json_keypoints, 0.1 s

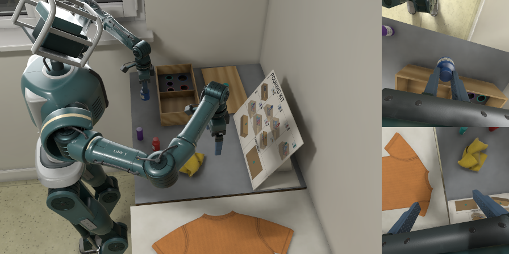R 501 -209 319, 0 0 -100, 0 100 0, 110. L 326 316 127, 0 0 -100, 5 100 0, 24. Base. Camera 206 -1177 1421, 15 68 -72, 98 -20 1
{"right": {"points": [500.8, -209.4, 438.9, 500.8, -274.3, 318.9, 500.9, -144.3, 318.9]}, "left": {"points": [325.8, 315.5, 247.2, 327.0, 337.3, 127.2, 324.7, 293.8, 127.2]}, "base": [0.0, 0.0, 0.000]}

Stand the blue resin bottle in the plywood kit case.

{"right": {"points": [501.0, -209.2, 438.8, 501.0, -274.2, 318.8, 501.1, -144.2, 318.8]}, "left": {"points": [348.5, 333.0, 275.2, 348.7, 343.2, 155.2, 347.6, 322.8, 155.2]}}
